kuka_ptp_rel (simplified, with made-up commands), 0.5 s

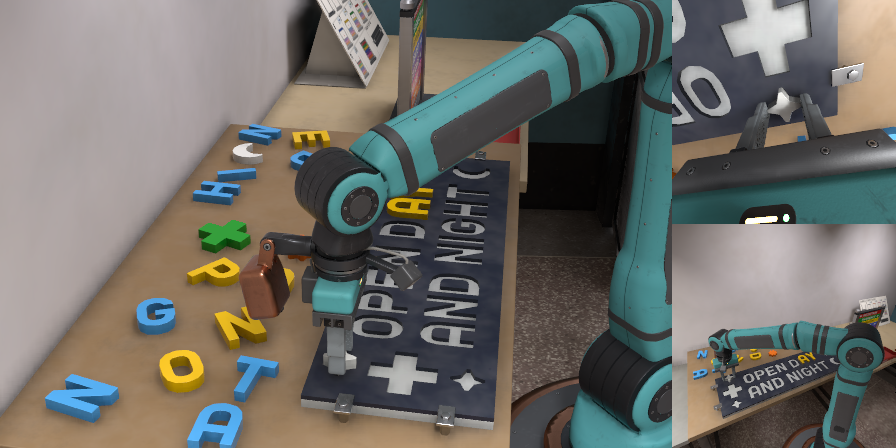R joints -35 -3 111 0 72 40, 512 320 38, 0 0 -100, 9 100 0, 41. Base. Camera 419 1253 718, 9 -88 -47, -99 -10 0

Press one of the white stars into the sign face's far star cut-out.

PTP_REL {A1 -0.12, A2 0.26, A3 0.42, A4 0.00, A5 -0.66, A6 0.12}
GRIP(31.1)
